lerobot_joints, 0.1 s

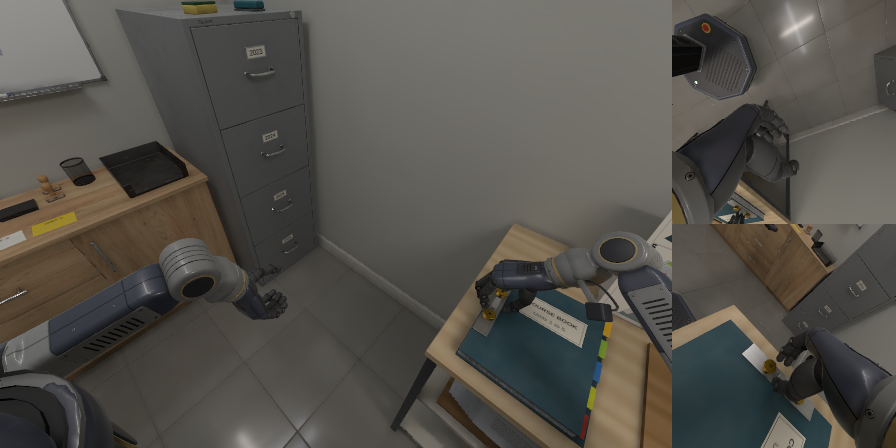R joints 60 62 -70 77 90 -83 -62, 506 -272 64, 1 0 -100, 30 95 0, 25, tips 15 27 124, 23 67 126, 6 67 125, -10 40 66, -22 39 60. L joints 77 66 -92 124 61 -75 -154, 446 217 102, 84 -34 -43, 43 -9 90, 47, tips 15 -16 124, 21 -78 125, 4 -78 125, -13 -78 122, -28 -80 109. Torso joints 528. Base. Camera 115 15 596, 73 14 -66, 19 -98 0
{"right_j1.pos": 59.8, "right_j2.pos": 62.4, "right_j3.pos": -69.6, "right_j4.pos": 77.0, "right_j5.pos": 90.5, "right_j6.pos": -83.5, "right_j7.pos": -62.1, "right_grip.pos": 26, "right_thumb_x.pos": 15.1, "right_thumb_y.pos": 26.8, "right_thumb_z.pos": 124.1, "right_index_x.pos": 23.4, "right_index_y.pos": 66.9, "right_index_z.pos": 125.7, "right_middle_x.pos": 6.2, "right_middle_y.pos": 67.3, "right_middle_z.pos": 125.3, "right_ring_x.pos": -9.6, "right_ring_y.pos": 39.9, "right_ring_z.pos": 66.2, "right_little_x.pos": -21.5, "right_little_y.pos": 39.3, "right_little_z.pos": 59.8, "left_j1.pos": 77.5, "left_j2.pos": 66.1, "left_j3.pos": -91.8, "left_j4.pos": 124.1, "left_j5.pos": 61.0, "left_j6.pos": -75.1, "left_j7.pos": -154.3, "left_grip.pos": 49, "left_thumb_x.pos": 15.1, "left_thumb_y.pos": -16.0, "left_thumb_z.pos": 124.4, "left_index_x.pos": 21.1, "left_index_y.pos": -78.1, "left_index_z.pos": 125.4, "left_middle_x.pos": 4.1, "left_middle_y.pos": -77.9, "left_middle_z.pos": 125.5, "left_ring_x.pos": -12.6, "left_ring_y.pos": -78.2, "left_ring_z.pos": 121.8, "left_little_x.pos": -27.7, "left_little_y.pos": -80.2, "left_little_z.pos": 109.0, "t1.pos": 527.5, "forward.pos": 0.0, "left.pos": 0.0, "turn_left.pos": 0.0}

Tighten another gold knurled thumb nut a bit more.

{"right_j1.pos": 56.9, "right_j2.pos": 63.7, "right_j3.pos": -69.3, "right_j4.pos": 73.9, "right_j5.pos": 94.1, "right_j6.pos": -89.5, "right_j7.pos": -72.6, "right_grip.pos": 27, "right_thumb_x.pos": 15.6, "right_thumb_y.pos": 26.7, "right_thumb_z.pos": 124.3, "right_index_x.pos": 23.4, "right_index_y.pos": 66.8, "right_index_z.pos": 125.7, "right_middle_x.pos": 6.2, "right_middle_y.pos": 67.5, "right_middle_z.pos": 125.3, "right_ring_x.pos": -9.7, "right_ring_y.pos": 39.8, "right_ring_z.pos": 66.2, "right_little_x.pos": -21.4, "right_little_y.pos": 39.3, "right_little_z.pos": 59.9, "left_j1.pos": 77.5, "left_j2.pos": 66.2, "left_j3.pos": -91.7, "left_j4.pos": 124.1, "left_j5.pos": 61.0, "left_j6.pos": -75.2, "left_j7.pos": -154.3, "left_grip.pos": 49, "left_thumb_x.pos": 15.3, "left_thumb_y.pos": -16.5, "left_thumb_z.pos": 124.4, "left_index_x.pos": 21.2, "left_index_y.pos": -78.3, "left_index_z.pos": 125.4, "left_middle_x.pos": 4.2, "left_middle_y.pos": -77.4, "left_middle_z.pos": 125.7, "left_ring_x.pos": -12.6, "left_ring_y.pos": -78.0, "left_ring_z.pos": 121.7, "left_little_x.pos": -27.8, "left_little_y.pos": -80.7, "left_little_z.pos": 109.0, "t1.pos": 527.0, "forward.pos": 0.0, "left.pos": 0.0, "turn_left.pos": 0.0}
